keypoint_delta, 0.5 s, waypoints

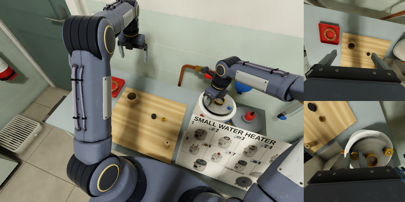R 282 609 413, 0 100 0, 75 0 66, 25. L -91 500 607, 0 100 0, 96 0 -27, 110. Base. Head 20 56. Camera 812, 0 83 56, 100 0 0

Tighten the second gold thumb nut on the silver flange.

R499500499506500544495500457 L500500500499500500499501500 B500500500 E499500
